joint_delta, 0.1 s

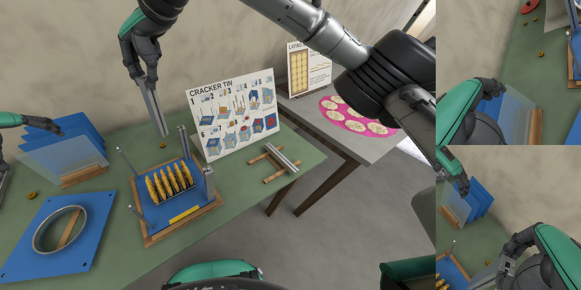R joints 100 18 -68 93 79 -76 32, 477 104 384, -4 9 -99, 70 71 4, 18, tips 15 30 124, 24 62 125, 7 64 125, -10 43 56, -22 41 51. L joints 68 95 -63 101 109 -56 -30, 457 442 223, 0 0 -100, -86 51 0, 96, tips 15 18 120, 21 -111 121, 4 -112 122, -12 -113 118, -28 -110 98. Torso joints 272. Base. Head -7 42. Camera 124 -10 545, 67 -9 -74, -12 -99 1

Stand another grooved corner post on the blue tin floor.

R565379462429437470684485t502520493i498490497m499491496r500500500l500500500 L505504505503502494502500t500500500r500500500l500500500 T495 B500500500 E500499
